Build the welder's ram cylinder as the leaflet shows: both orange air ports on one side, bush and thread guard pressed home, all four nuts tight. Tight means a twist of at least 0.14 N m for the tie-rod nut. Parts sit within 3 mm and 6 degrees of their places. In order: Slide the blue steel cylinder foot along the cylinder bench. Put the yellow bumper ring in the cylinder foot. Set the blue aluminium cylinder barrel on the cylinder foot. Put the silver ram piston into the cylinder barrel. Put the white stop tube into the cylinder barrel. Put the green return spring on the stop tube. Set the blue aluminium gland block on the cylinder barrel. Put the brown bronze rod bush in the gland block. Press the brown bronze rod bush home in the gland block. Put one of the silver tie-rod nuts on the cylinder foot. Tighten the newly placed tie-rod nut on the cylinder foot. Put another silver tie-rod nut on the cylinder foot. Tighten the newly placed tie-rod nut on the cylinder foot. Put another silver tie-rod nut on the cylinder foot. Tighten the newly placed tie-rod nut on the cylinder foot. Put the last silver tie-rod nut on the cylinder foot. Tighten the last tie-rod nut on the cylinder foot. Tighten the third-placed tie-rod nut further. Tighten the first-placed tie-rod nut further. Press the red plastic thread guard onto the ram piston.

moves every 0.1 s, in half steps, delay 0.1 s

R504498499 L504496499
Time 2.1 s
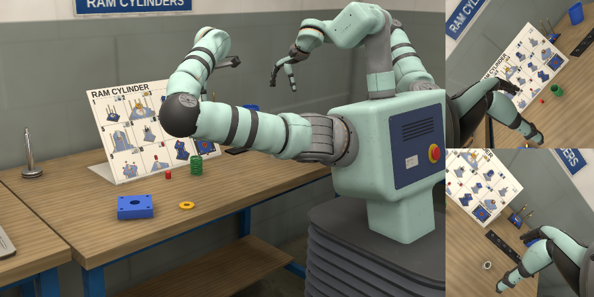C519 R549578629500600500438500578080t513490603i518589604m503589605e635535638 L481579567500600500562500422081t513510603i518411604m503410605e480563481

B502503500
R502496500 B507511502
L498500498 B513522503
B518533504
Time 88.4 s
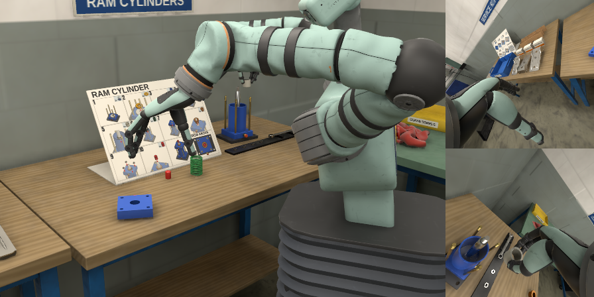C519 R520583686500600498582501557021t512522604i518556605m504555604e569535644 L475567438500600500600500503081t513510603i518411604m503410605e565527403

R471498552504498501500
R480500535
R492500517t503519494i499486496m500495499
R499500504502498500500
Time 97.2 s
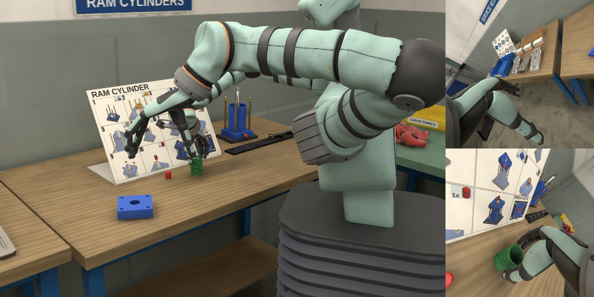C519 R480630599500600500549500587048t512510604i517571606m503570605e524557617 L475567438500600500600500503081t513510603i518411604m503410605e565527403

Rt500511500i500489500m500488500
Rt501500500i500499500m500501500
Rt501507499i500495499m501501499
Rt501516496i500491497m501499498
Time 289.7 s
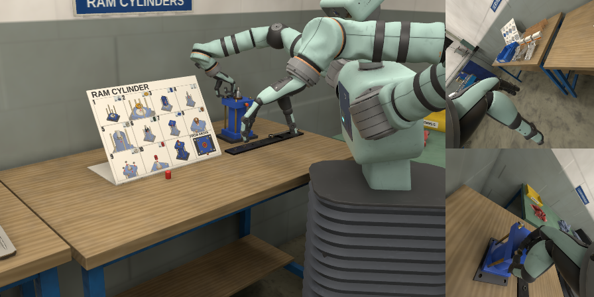C519 R503605696500600501597500524004t515527590i515550592m506537556e550543679 L523567463500600500596500527081t513510603i518411604m503410605e618527451

R502498500500464500500
R504496501498432500500t500498500i500502500
R504496501500412500500t500497500i500503500
R502498502500402500500t499495500i499504500
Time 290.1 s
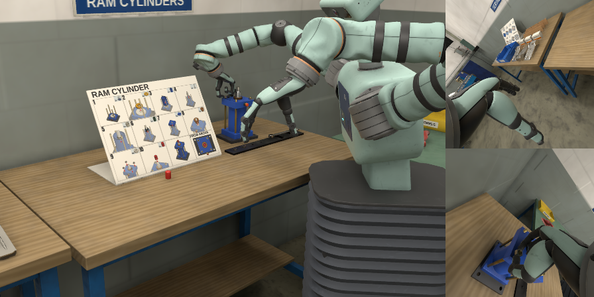C519 R504605696500600500577500564007t515525590i515552592m506537555e556539682 L523567463500600500596500527081t513510603i518411604m503410605e618527451

R502498502500398500500t499497500i499504500m500500502
R502496502500398500500m500500503
R502496502498398500500i500502500m500500503
R502498502498398500500m500500503
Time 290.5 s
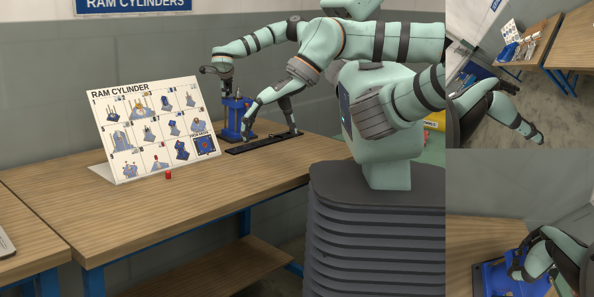C519 R504605697501600500508500600011t514522590i514556592m506537557e571537689 L523567463500600500596500527081t513510603i518411604m503410605e618527451

R502498502498398502500m500500503
R502498502498400502500m499500503
R503496504498408502500m499500503
R500496502498422502500
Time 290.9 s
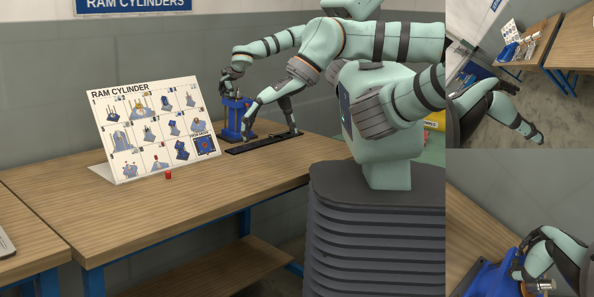C519 R503605697500600500437500578012t514522590i515556592m505536561e589542696 L523567463500600500596500527081t513510603i518411604m503410605e618527451

R500498502500454502500
hold
R502498502498498500500
Rt500500501
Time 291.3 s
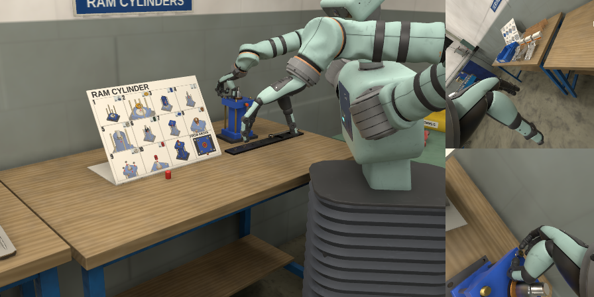C519 R503605697500600500422500563012t514522590i515557592m505536562e593544697 L523567463500600500596500527081t513510603i518411604m503410605e618527451

hold
Rt500501501
Rt500501500
hold
R504498501
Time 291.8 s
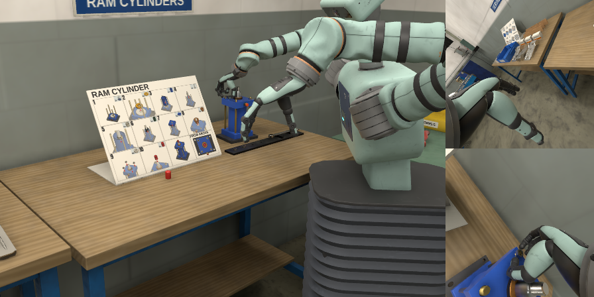C519 R504605697500600500422500563011t515523591i515557592m505536562e593544697 L523567463500600500596500527081t513510603i518411604m503410605e618527451

hold
Rt499500500
R502498502500500500500t498500500
hold
R502498502500496500500t499505500i500495500
R502498502500486500500
R504498501500486500500i500495500
R504498501i500500499
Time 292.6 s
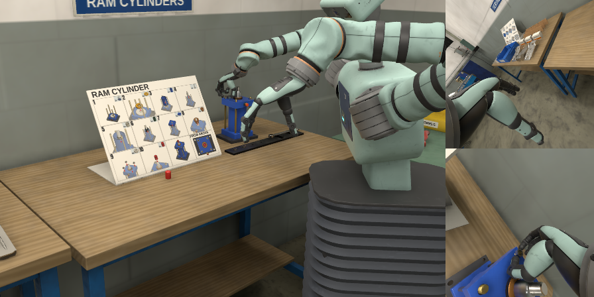C519 R503605697500600500419500558006t516526591i515554592m505536562e595544697 L523567463500600500596500527081t513510603i518411604m503410605e618527451

R504498499500518500500i500500499
R504498499500552500500t498497499i500498499
R502498500500582500500t500502498i501493498m500500499e440476486
R502498498500598500500t501509494i502487494m500500498
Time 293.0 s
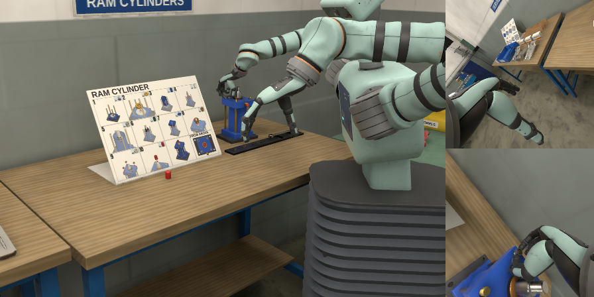C519 R504605697500600499436501577006t514526590i515554591m505536562e588542696 L523567463500600500596500527081t513510603i518411604m503410605e618527451

R501496496502606500500t502516491i503483490m500500497
R499496496502608500500i502488493
R499496496502608500500t503515493i502489494m500500497
R497494496502608500500t505512495i501491496
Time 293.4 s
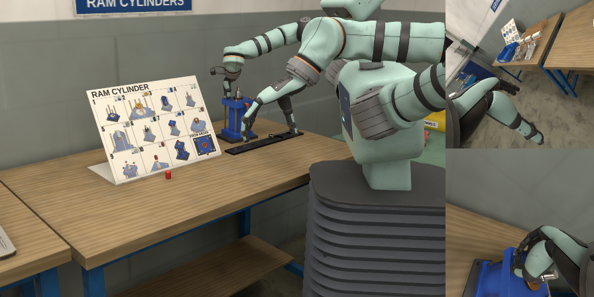C519 R505605697499600499511501599000t511530588i518546589m505536559e570538689 L523567463500600500596500527081t513510603i518411604m503410605e618527451

R494494497502608498500t506507498i499495499m501500497
R494496499500606498500t505501500i499499500
R494498501500602500500t505497501i499503501m500500497
R496498503500594500500t504497501i499503501
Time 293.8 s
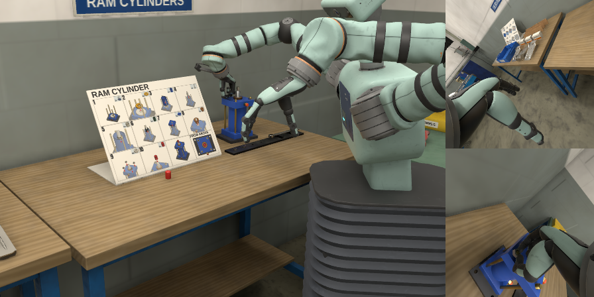C519 R504605696499600500580501560000t510530589i516547590m506536556e555540681 L523567462500600500596500527081t513510603i518411604m503410605e618527451

R499498504500568498500t504498501m500501500
R501498504500532498500t503499500m500500503
R502498502t502500500i500499500m500500504
Rt501502499i501497499
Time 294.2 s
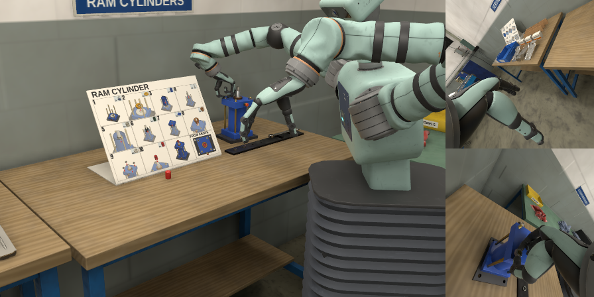C519 R503605696500600500597500523004t513526590i515550591m505537556e550543679 L523567463500600500596500527081t513510603i518411604m503410605e619527451

Rt500505498i501496498m500501500
Rt500503499i500498499m500500499
Rt501500500i499501500
R503498504500480502500t501499500i500502500
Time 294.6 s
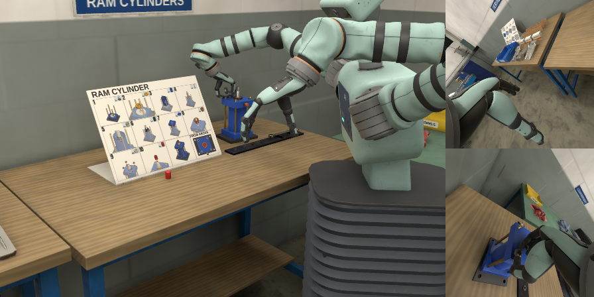C519 R504605696500600500597500523004t513526590i515549591m505537557e550543679 L523567463500600500596500527081t513510603i518411604m503410605e618527451

R504498503500446502500t501498500i500503500
R504498501498420500500t500497500i499503500
R504498501498406500500t500496500i499503500
R504496501500400500500t499495500i499504500
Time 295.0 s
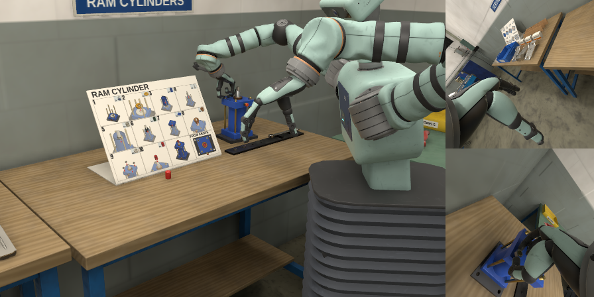C519 R504605697500600500570500571009t513523590i515553591m505536557e558539683 L523567463500600500596500527081t513510603i518411604m503410605e618527452

R502496502500398500500t500498500i499504501
R502498502500398500500m500500501
R502498502500398500500t501501500m500500503
R502498502498400500500t501501500
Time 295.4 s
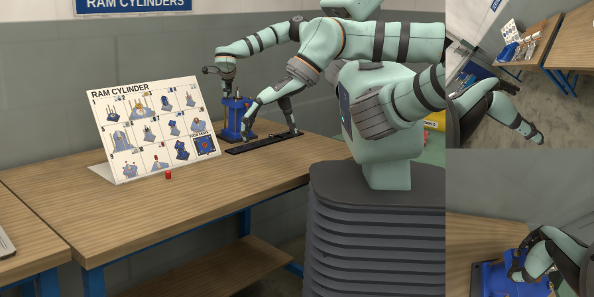C519 R504605697500600500499500600013t513521590i514556591m505536558e574538691 L523567463500600500596500527081t513510603i518411604m503410605e618527451

R500498502498398500500
R500498502498402502500
R502498502498412502500
R503496504498438502500
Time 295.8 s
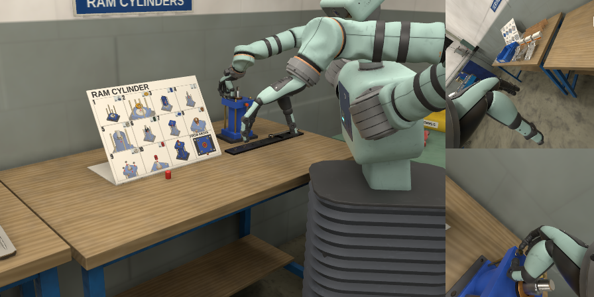C519 R504605697501600500431500573012t514522590i514556592m505536560e591543696 L523567463500600500596500527081t513510603i518411604m503410605e618527451

R503496504498472502500
R502498502
Rt498500501
hold
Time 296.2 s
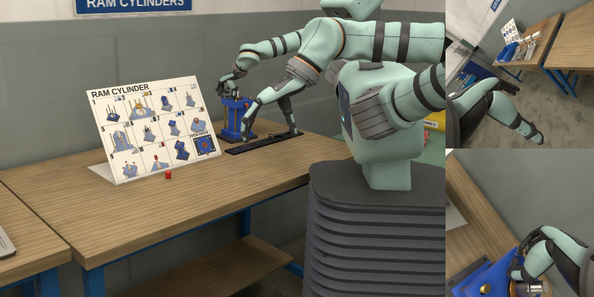C519 R503605697500600500423500563012t515522590i514556592m505536560e594544697 L523567463500600500596500527081t513510603i518411604m503410605e618527451

Rt498501500
R502498502500500500500t497501500
R502498502500512500500
R503498504500536500500
R502498502500552500500e461482491
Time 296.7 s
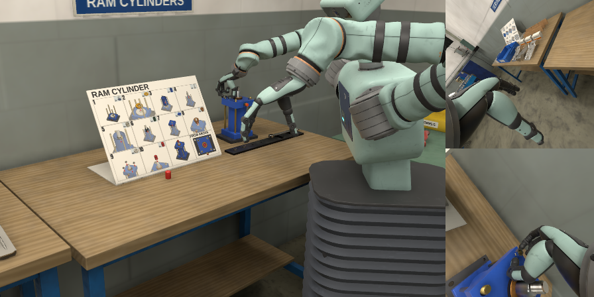C519 R504605697500600500428500569012t514522591i514556592m505536560e591543697 L523567463500600500596500527081t513510603i518411604m503410605e618527451

R502498498500556500500
R502498498500544500500t501500500
R502498500502522500500m500500501
Rt502500500
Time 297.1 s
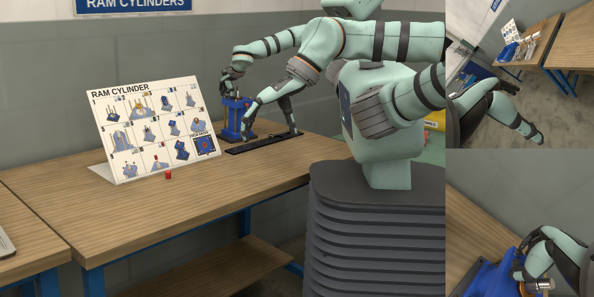C519 R504605697500600499456500590011t512523591i514556592m505536560e584540695 L523567463500600500596500527081t513510603i518411604m503410605e618527451

Rm500500501
Rt502499500m500500501
Rt501504500i500495500m500500502
Ri501495500
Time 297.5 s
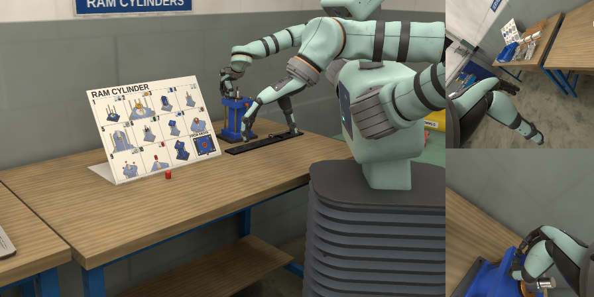C519 R504605697500600500457500590011t514523590i514556592m505536561e584540695 L523567463500600500596500527081t513510603i518411604m503410605e618527451

R502496498500502500500i501495500
Rt500503500i500499499
R502498498500520500500
R502498498500552500500t500502500i500500499
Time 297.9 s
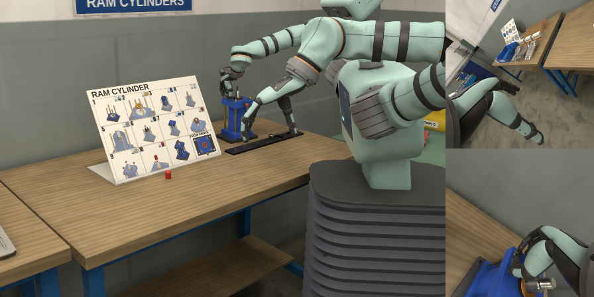C519 R504605697500600500460500592006t515527591i515554592m505536562e582540694 L523567463500600500596500527081t513510603i518411604m503410605e618527451

R502498498500576500500t501504497i502491496m500500499
R502498498500592500500t502511493i503483491m500500497e423484466
R503498496500600500500t503517489i504478486
R505496495502602500500i502479487m500500497
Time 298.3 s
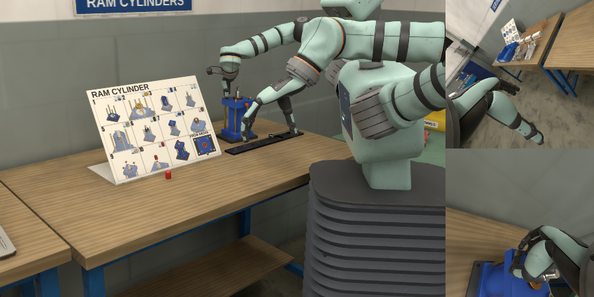C519 R503605697499600499519501598005t514527590i519553592m505536561e567537688 L523567463500600500596500527081t513510603i518411604m503410605e618527451

R507496495500602500500t504517491i499480487m500500497
R511494492500602500500t502514493i501485491
R509492495500596500500t501509497i501493498m500500497
R507494493500586500500t500506499i500496500
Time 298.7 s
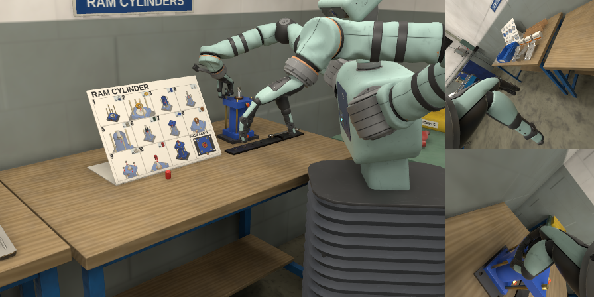C519 R503605697500600500582500558000t516534587i517542587m505537557e554540681 L523567463500600500596500527081t513510603i518411604m503410605e619527452

R505496493500564500500t500503500i500498501m500500497
R503496494502530500500t499501500i500499501
Rt499500500i500500501m500500498
Rt499500500m500501499
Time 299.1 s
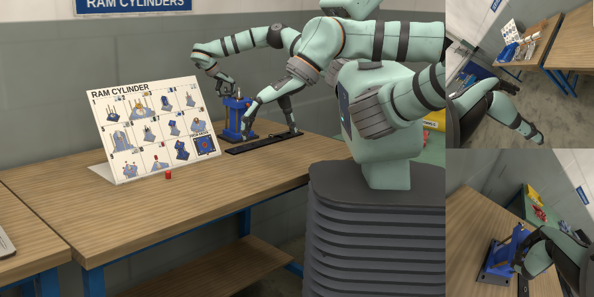C519 R504605697500600500597500523000t516533589i516542589m505537554e550542679 L523567464500600500596500527081t513510603i518411604m503410605e619527452

Rt499500501i499501502m500501501
Rt499499501i499502502m500500502
Rt499496501i499507502
R503498494500478500500t499491502i498512501m500499505
